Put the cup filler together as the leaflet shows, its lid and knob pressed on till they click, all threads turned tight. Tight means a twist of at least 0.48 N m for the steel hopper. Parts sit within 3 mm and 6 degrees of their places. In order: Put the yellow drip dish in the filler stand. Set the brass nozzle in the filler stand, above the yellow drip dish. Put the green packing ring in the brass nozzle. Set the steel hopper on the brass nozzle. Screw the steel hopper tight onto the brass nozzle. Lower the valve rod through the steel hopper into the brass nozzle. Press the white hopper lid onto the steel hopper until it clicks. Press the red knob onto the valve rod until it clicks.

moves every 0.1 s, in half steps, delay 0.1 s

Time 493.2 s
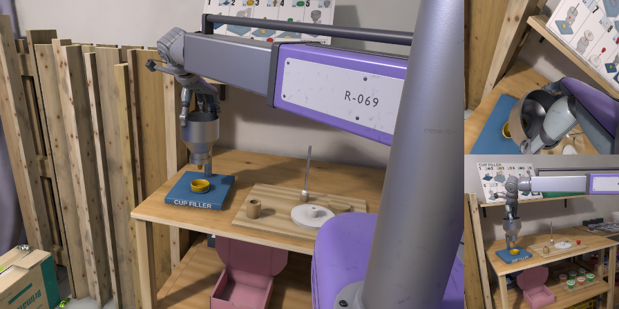C521 R476564485500600501546499589093t514489621i528609617m507611621r488609618l472598600e483515438

Ri499500500r500501499l500502499
R501496496t496496498i499502498m499502498r500504498l500503498
R501490496t499493497i497509493m498506495r500506496l500507495
R501478496t501490497i495509492m497509493r499508495l500512491
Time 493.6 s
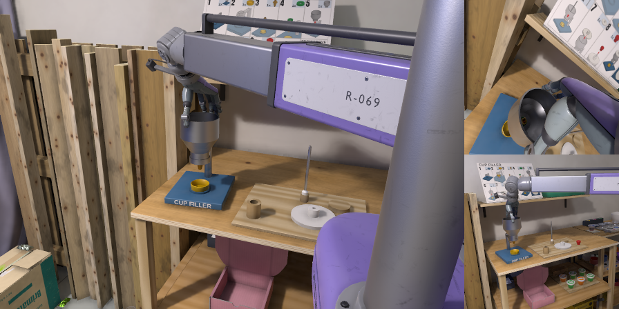C521 R477564484500600501547500588093t508486619i528612616m507613619r488612616l472601599e483515438

R502462499t503493498i494505495m498505496
R502454499t505496499i496500499l500508494
R502460499t505499499m500499501
R502472499t504499499i499498501
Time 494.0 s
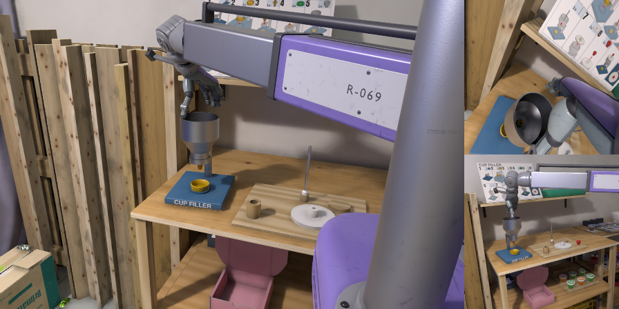C521 R477557484500600501548500588093t511477616i522618610m504619614r487619611l472613590e483509438

R502486499
hold
hold
Rt501500500
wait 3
Rt500502501i500498502m500499500r500498501
Rt500505504i501494505m500495503r499482505l500493506
Rt501510506i502489508m501491506r500441501l503463515
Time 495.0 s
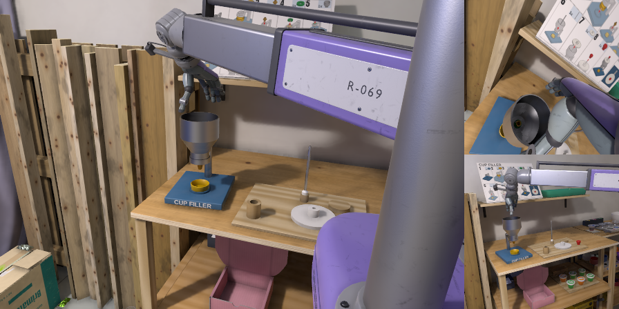C521 R477554484500600501548500588093t515477615i521616611m504618615r487618612l472613589e483506438

Rt501511505i502489506m502489507r503423479l506435504
Rt503509503m502491505r504436467l509431480
Rr504467466l508454468
hold
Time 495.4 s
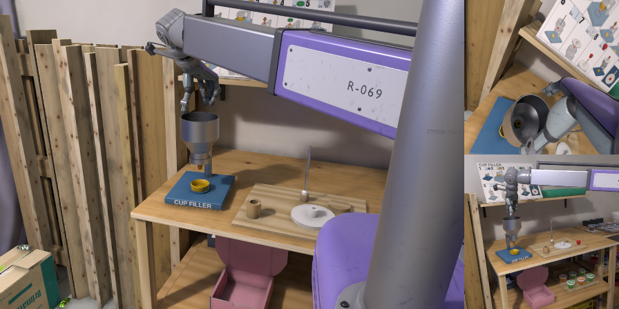C521 R477554484500600500548500588093t516488621i523604618m506607622r489542599l476552598e483506438

Rt498500500r501497492l502495488
Rr500499496l502499495
R502496499t498503500i500480504m500498500r500499497
R513494497500502500500t499507500i500477504m500495500
